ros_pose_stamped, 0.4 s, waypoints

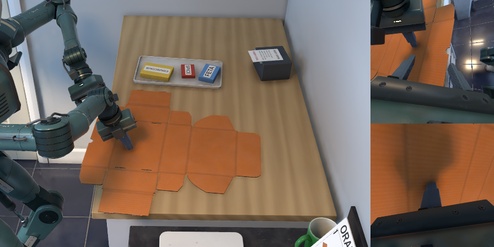R 486 -16 18, 35 9 -93, 91 22 36, 0. L 379 77 59, 38 -68 -62, -83 5 -56, 76. Base. Camera 627 -1321 1187, 2 77 -64, 100 0 3
right_pose: {position: {x: 0.4865, y: -0.0165, z: 0.0175}, orientation: {x: 0.608, y: 0.772, z: 0.147, w: 0.112}}
right_gripper: {position: 0.0000}
left_pose: {position: {x: 0.3795, y: 0.0767, z: 0.0590}, orientation: {x: 0.540, y: -0.721, z: 0.430, w: 0.060}}
left_gripper: {position: 0.0760}
base: {forward: 0.0000, left: 0.0000, turn_left: 0.000}

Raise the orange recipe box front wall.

right_pose: {position: {x: 0.4725, y: -0.0227, z: 0.0123}, orientation: {x: 0.613, y: 0.770, z: 0.141, w: 0.110}}
left_pose: {position: {x: 0.3773, y: 0.0760, z: 0.0622}, orientation: {x: 0.541, y: -0.724, z: 0.424, w: 0.057}}
base: {forward: -0.0001, left: 0.0000, turn_left: 0.000}
